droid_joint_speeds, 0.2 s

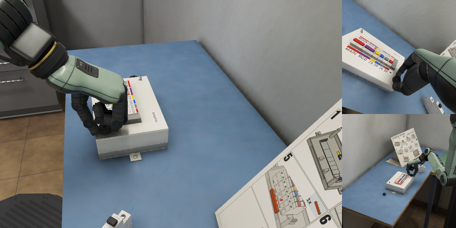R joints 96 -6 108 26 -75 -46, 133 -423 81, 0 0 -100, 62 -78 0, 10, tips 18 35 149, 22 74 150, 8 54 84, -14 51 74. Torso joints 820. Base. Camera -196 -732 451, 71 35 -61, 46 -89 3

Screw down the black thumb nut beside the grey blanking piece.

[0.00, 0.00, 0.00, 0.00, 0.00, 0.00, 1.00, -0.016, -0.071, 0.015, -0.005, 0.067, 0.018, 0.000, 0.000, 0.000, 0.000, 0.000, 0.000, 0.000, 0.000, 0.000, 0.00]
